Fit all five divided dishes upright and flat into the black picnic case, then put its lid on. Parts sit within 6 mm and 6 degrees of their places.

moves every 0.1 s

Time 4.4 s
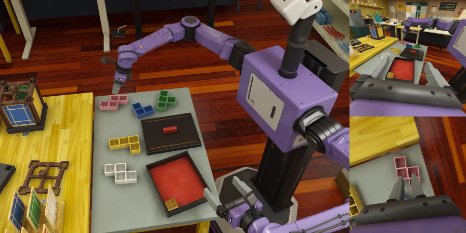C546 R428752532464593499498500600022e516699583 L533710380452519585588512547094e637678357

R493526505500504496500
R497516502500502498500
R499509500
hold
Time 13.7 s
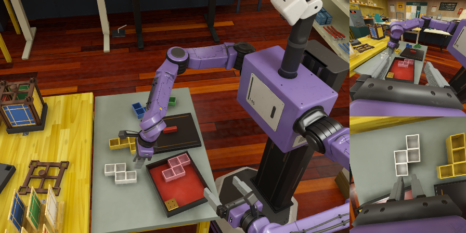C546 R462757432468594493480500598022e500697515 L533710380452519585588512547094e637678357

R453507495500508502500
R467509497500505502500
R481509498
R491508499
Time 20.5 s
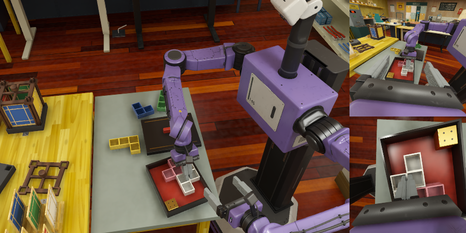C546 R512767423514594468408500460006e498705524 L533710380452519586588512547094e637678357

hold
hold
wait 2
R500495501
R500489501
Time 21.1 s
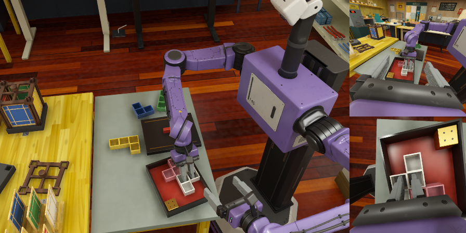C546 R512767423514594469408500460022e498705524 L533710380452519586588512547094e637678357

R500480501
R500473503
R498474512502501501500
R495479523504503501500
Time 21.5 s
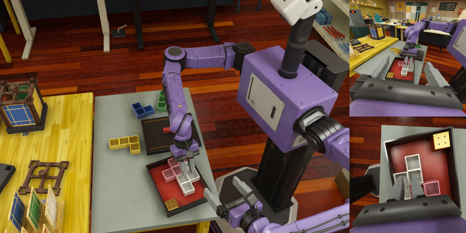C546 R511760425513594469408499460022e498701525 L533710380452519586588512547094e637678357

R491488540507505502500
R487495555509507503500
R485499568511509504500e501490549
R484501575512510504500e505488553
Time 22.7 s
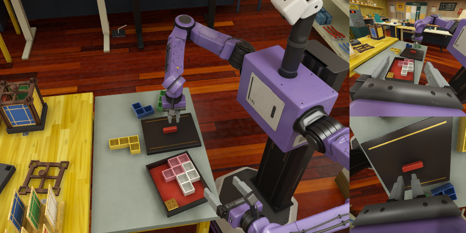C546 R496757494499600506400500491022e509691573 L533710380452519586588512547094e636678357

R485500581515511500500e531510543
R486500579515510500500
R487502574514510500500
R488504566512509500500
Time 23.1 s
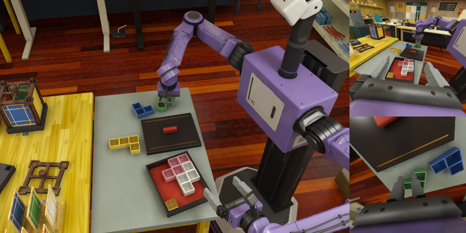C546 R491757520500598521400500503022e520695587 L533710380452519586588512547094e637678357

R491507551510507499500
R493508537507505499500
R496509521
R498509510503501500500
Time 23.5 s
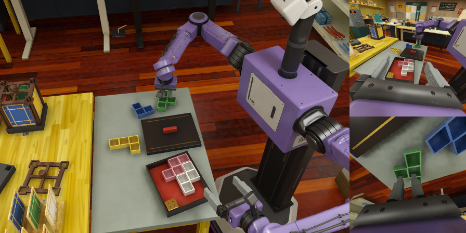C546 R489760534503596529400500509022e526699593 L533710380452519586588512547094e637678358

R499507504
R500505501
hold
R500501500
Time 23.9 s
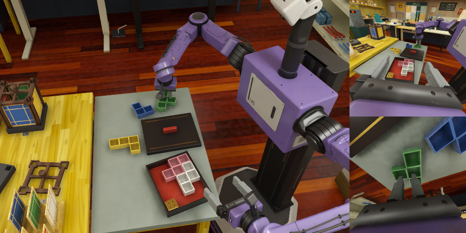C546 R489762535503595531400500510022e525700592 L533710380452519586588512547094e637678358

hold
hold
R500505500
R501511499
R501517500
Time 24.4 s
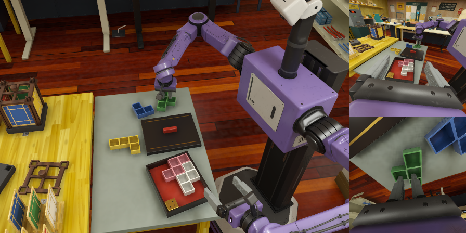C546 R489763535503595531400500509022e525700592 L533710380452519586588512547094e637678358

R500520501
R500518501
R500513501
R500507501
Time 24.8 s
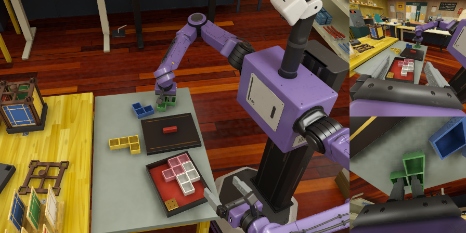C546 R489769535503595531400500509022e524700592 L533710380452519585588512547094e637678358

hold
R500501500
R500500500500500500478
hold
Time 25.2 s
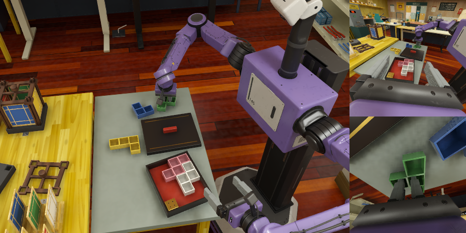C546 R489770536503595531400500510019e524701592 L533710380452519586588512547094e637678358

hold
hold
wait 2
R500493500
R500485500
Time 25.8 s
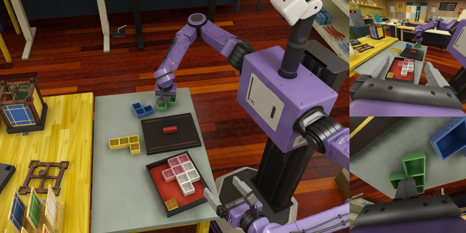C546 R489769536503595531400500509004e525701592 L533710380452519586588512547094e637678358

R500472499
R501463497500502500500
R502463489500507500500
R503471478500513500500
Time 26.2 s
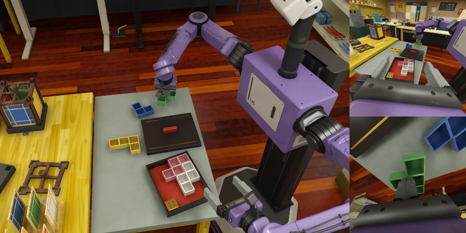C546 R489758534504595530401500514004e525699592 L533710380452519586588512547094e637678358

R503483463500521500500
R505492449500529500500e466484464
R506497438500536500500
R507499430500541500500
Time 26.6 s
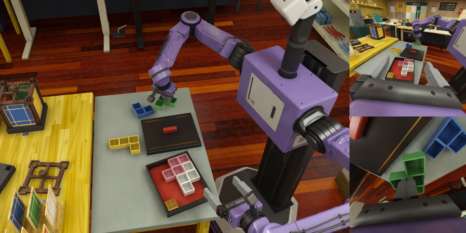C546 R491755517514595528411500546004e515693581 L533710380452519585588512547094e637678358

R508500426499543500500
R508500424499544500500
R507501424499544500500
R507500424499544500500
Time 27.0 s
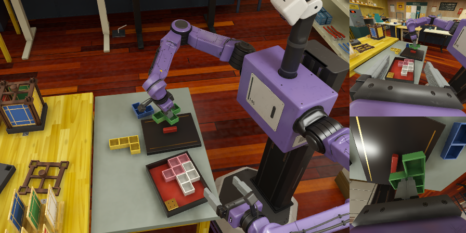C546 R493755495525595519439500580004e504693564 L533710380452519585588512547094e637678357

R506500424499544500500
R506500423499544500500
R505500423499544500500
R505500423499544500500e491522454
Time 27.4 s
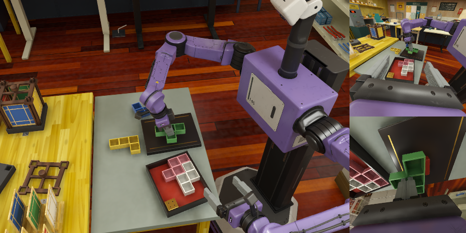C546 R495755466531595503492500600004e499698548 L533710380452519585588512547094e637678357

R504500423499544501500e494521453
R504500424499544500500
R503500424499544500500
R503500424499545500500
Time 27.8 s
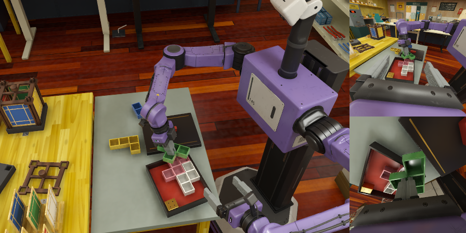C546 R496755444529595489535500594004e497704532 L533710380452519585588512547094e637678358

R502500424500545501500
R502500425499544501500
R501501431499540501500
R501503439499536501500
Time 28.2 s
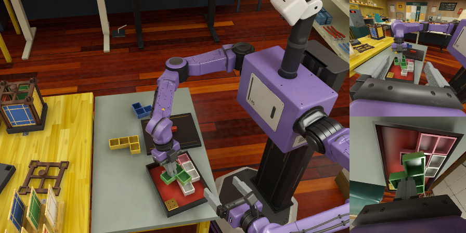C546 R497755416519595476579500561004e500707514 L533710380452519585588512547094e637678358

R500504453499528500500
R500506467499520500500
R499507482499512500500
R499507492
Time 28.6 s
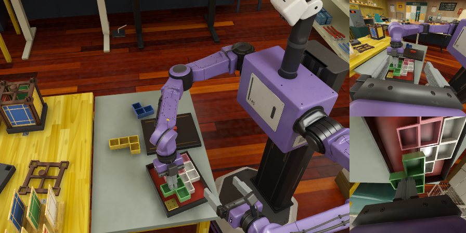C546 R497757406513595472591500542004e504709504 L533710380452519586588512547094e637678358

hold
R499503500
hold
hold
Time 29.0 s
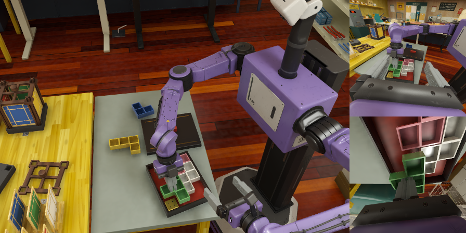C546 R497758405513595472591500541004e504710504 L533710380452519586588512547094e637678358

hold
R500499500
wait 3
R500503500
R500507500
R500512500
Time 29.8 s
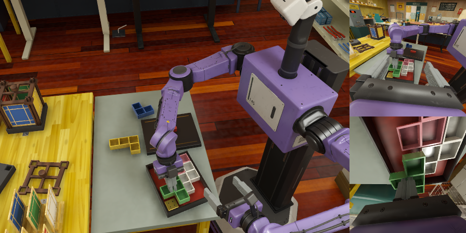C546 R497759405513595472591500541004e505710503 L533710380452519586588512547094e637678358

R500515500
R500517500
R500518500
R500515501
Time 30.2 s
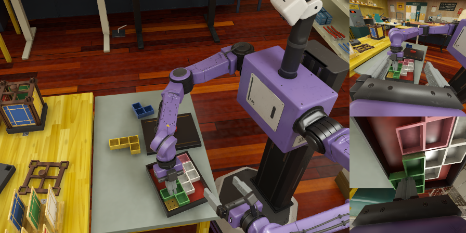C546 R497764405513595472591500541004e505713503 L533710380452519586588512547094e637678358

R500512501
hold
hold
hold
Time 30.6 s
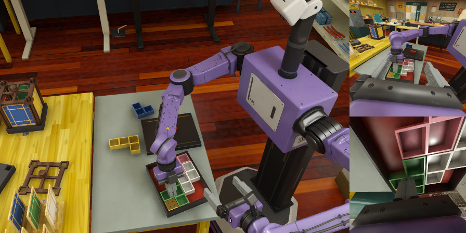C546 R497768405513595472591500541004e505714503 L533710380452519586588512547094e637678358

hold
R500500500500500501518
hold
hold
hold
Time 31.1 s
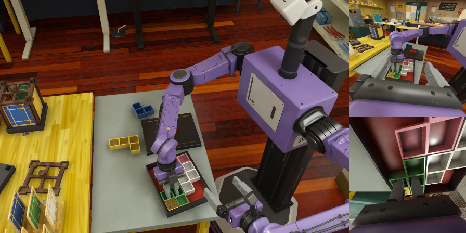C546 R497768405512595472591501541022e505714503 L533710380452519586588512547094e637678358

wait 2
R500495500
R500489501
R500479501
R499472503501499500500
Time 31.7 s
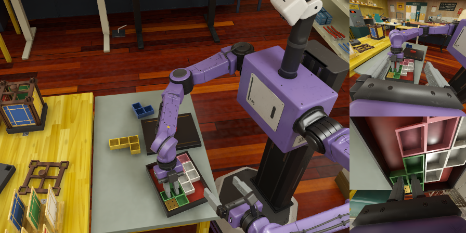C546 R497765405512595472591501541022e505713504 L533710380452519586588512547094e637678358

R495472511503494501500
R488478522506487503500
R479488537509478505500
R470495550512470508500
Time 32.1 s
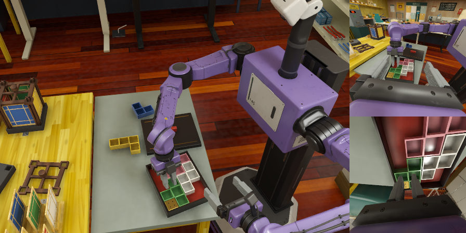C546 R494758410512596477587501549022e503706506 L533710380452519586588512547094e637678358

R462499561514464511500
R458500568514460514500
R455500571513458517500
R454500571512457519500
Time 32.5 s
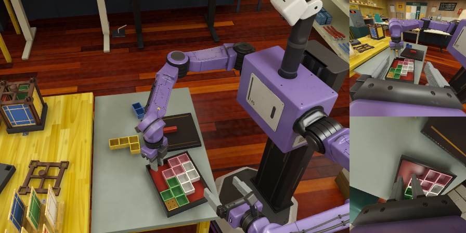C546 R480757432502600497555502584022e500699516 L533710380452519586588512547094e637678357

R452500570509456520500
R453500567507457520500
R456501561504460519500
R462503554502464518500
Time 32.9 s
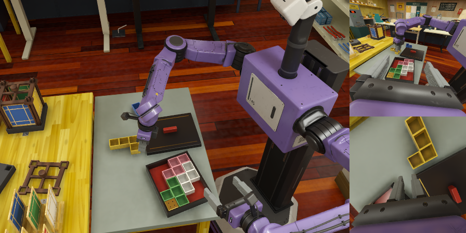C546 R464757455479598500508501600022e498693535 L533710380452519586588512547094e637678357

R471506541501472514500
R481507528500481510500
R489509515500489505500
R495509507
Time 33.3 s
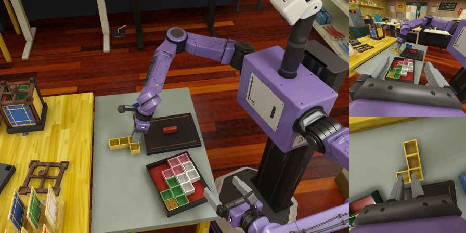C546 R456759466467594493481500598022e499694549 L533710380452519586588512547094e637678357

R498507502
hold
R500502500
hold
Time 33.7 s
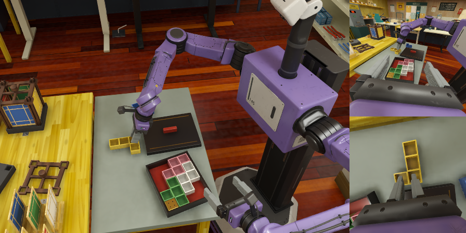C546 R456761467467594493479500598022e499695550 L533710380452519586588512547094e637678358

hold
hold
R500505499
R500511499500501500500
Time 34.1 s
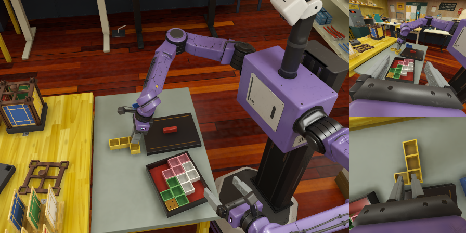C546 R456762467467594493479500598022e499695549 L533710380452519586588512547094e637678358

R499518499
R499521500
R499518500
R499513500
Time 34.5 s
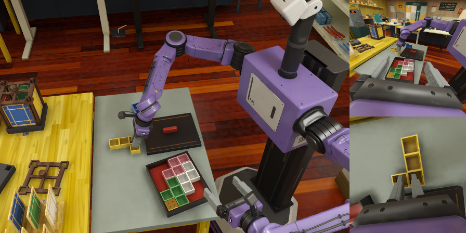C546 R455768466467594493480500598022e499698548 L533710380452519585588512547094e637678358

hold
hold
hold
R500500500500500500478
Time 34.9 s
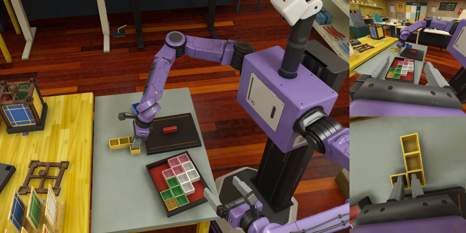C546 R455770466467594493480500598022e499698548 L533710380452519586588512547094e637678358

hold
hold
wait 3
R500493500
R500485500
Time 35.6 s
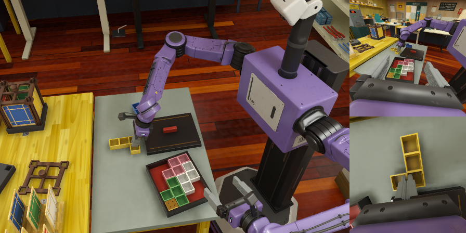C546 R455770466467594493480500598004e499698548 L533710380452519586588512547094e637678358

R500471499
R501462499500498501500e502488504
R504462496500494501500e502489504
R507470492500488500500e502491504
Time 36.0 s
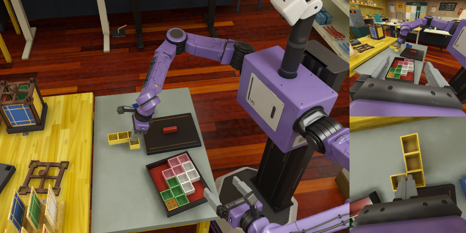C546 R455759466467594492478500597004e499695549 L533710380452519586588512547094e637678357

R511483486500479500500
R514492481500471500500
R518497477500465500500
R521499474500461501500
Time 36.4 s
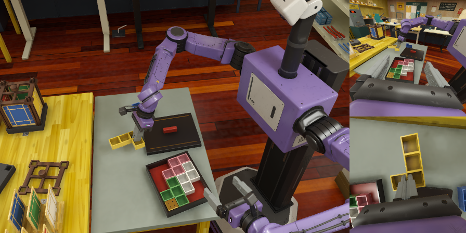C546 R460755460471594483450500587004e499693550 L533710380452519586588512547094e637678357

R523499473500459501500
R524499473499459500500
R523499473499459500500
R524499474500459500500
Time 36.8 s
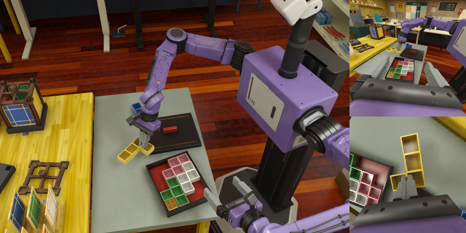C546 R467755451482594471416500554004e499694548 L533710380452519586588512547094e637678357

R524500474500458500500
R524499475500458500500
R524499475499458500500
R523499476499459500500
